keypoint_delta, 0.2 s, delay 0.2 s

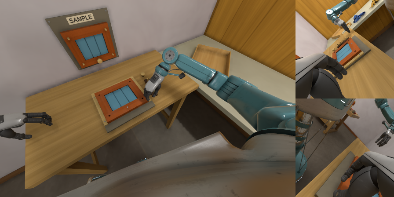R 20 463 333, -6 100 -3, -77 -7 -63, 12, tips 15 27 125, 15 66 125, 6 43 74. L -432 414 140, 11 99 9, -76 15 -64, 66, tips 15 -6 125, 21 -87 125, 4 -87 125. Base. Camera 1403, 0 82 57, 100 0 0

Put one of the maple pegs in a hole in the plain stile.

R502502503500499499500499499t500500500i500500500m500500500 L502500503503499502497501497t500500500i500499500m499500500 B560434557
